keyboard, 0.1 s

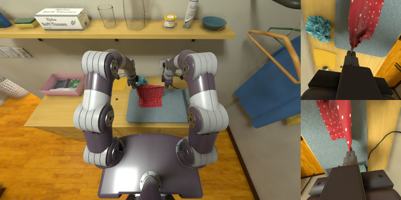R 124 602 505, 0 100 9, 0 -9 100, 2. L -126 601 505, 1 100 9, -1 9 -100, 2. Base. Head 0 57. Camera 1678, 0 84 54, 100 0 0

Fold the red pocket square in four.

R> r11 s9 x2 L> r10 s9 x1
